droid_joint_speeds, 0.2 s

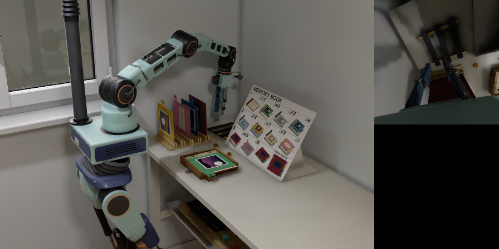R joints -14 65 16 49 -10 72 28, 629 250 114, -11 5 -99, -5 -100 -4, 38. Torso joints 399. Base. Camera -586 -1681 954, 44 82 -37, 88 -48 -1

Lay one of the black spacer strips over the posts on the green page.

[-0.26, 0.10, -0.08, -0.24, -0.26, -0.11, -0.19, 0.72, 0.000, 0.000, 0.000, 0.00]
